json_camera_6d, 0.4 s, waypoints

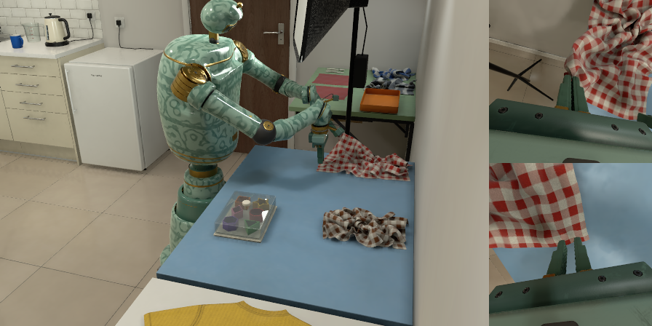R 311 -14 1932, 8 91 41, -31 41 -86, 14. L 400 -130 2067, 59 79 19, -28 41 -87, 2. Base. Camera 1638, -2 -90 -43
{"right": {"position": [0.311, -0.014, 1.932], "rotation": [0.948, 0.052, -0.313, -0.306, 0.411, -0.859], "gripper": 0.014}, "left": {"position": [0.400, -0.130, 2.067], "rotation": [0.758, -0.461, -0.462, -0.277, 0.413, -0.867], "gripper": 0.002}, "base": [0.000, 0.000, 0.000]}

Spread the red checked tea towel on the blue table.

{"right": {"position": [0.313, -0.009, 1.934], "rotation": [0.952, 0.071, -0.298, -0.300, 0.414, -0.859], "gripper": 0.040}, "left": {"position": [0.400, -0.129, 2.067], "rotation": [0.758, -0.461, -0.461, -0.277, 0.413, -0.868], "gripper": 0.000}, "base": [0.000, 0.000, 0.000]}
